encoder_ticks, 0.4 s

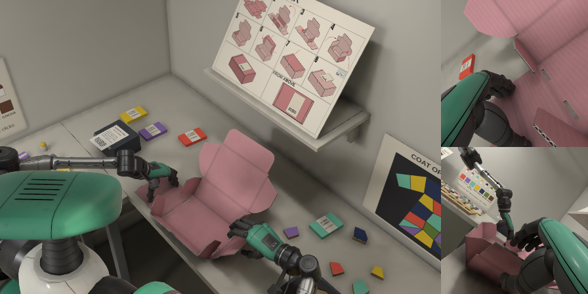R joints 24 41 -15 96 121 -71 -77, 468 -130 899, 8 69 -72, 7 71 70, 49, tips 15 16 124, 21 77 125, 4 81 125, -12 83 122, -27 86 110. L joints 70 61 -77 108 46 -54 47, 547 212 816, 1 0 -100, -98 18 -1, 85, tips 11 3 125, 21 -99 126, 3 -95 125, -12 -99 122, -27 -99 105. Torso joints 223. Base. Camera -201 -534 1972, 60 42 -68, 57 -82 0
2325,2516,1878,3139,3421,1242,1176,49,15,16,124,21,77,125,4,81,125,-12,83,122,-27,86,110,2840,2737,1167,3273,2567,1439,2586,85,11,3,125,21,-99,126,3,-95,125,-12,-99,122,-27,-99,105,223,0,0,2048

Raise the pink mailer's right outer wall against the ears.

2340,2525,1858,3143,3391,1246,1195,36,15,21,124,21,70,125,4,73,125,-13,75,122,-28,90,109,2832,2734,1160,3266,2564,1449,2589,87,15,3,125,21,-98,126,4,-97,125,-12,-99,122,-27,-99,105,222,0,0,2048
